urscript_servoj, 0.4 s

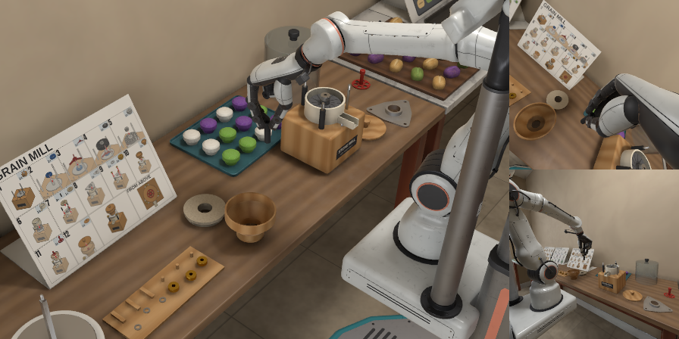R joints -10 -25 129 -8 45 -16, 477 105 267, 1 3 -100, 98 20 2, 4, tips 22 53 176, 34 78 178, 9 78 177, -14 61 79, -31 59 73. Torso joints 456. Base. Camera -419 1211 1275, 50 -59 -63, -76 -65 1
servoj([-0.1682, -0.4410, 2.2463, -0.1349, 0.7874, -0.2726])
rq_move(247)
set_thumb([0.022, 0.053, 0.176])
set_index([0.034, 0.078, 0.178])
set_middle([0.009, 0.078, 0.177])
set_ring([-0.014, 0.061, 0.079])
set_little([-0.031, 0.059, 0.073])
set_torso([0.456])
set_base([0.000, 0.000, 0.0000])

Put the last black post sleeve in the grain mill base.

servoj([-0.0144, -0.4976, 2.2457, -0.3180, 0.8583, -0.0614])
rq_move(255)
set_thumb([0.023, 0.062, 0.173])
set_index([0.032, 0.072, 0.176])
set_middle([0.009, 0.075, 0.176])
set_little([-0.030, 0.059, 0.073])
set_base([0.000, 0.000, -0.0002])
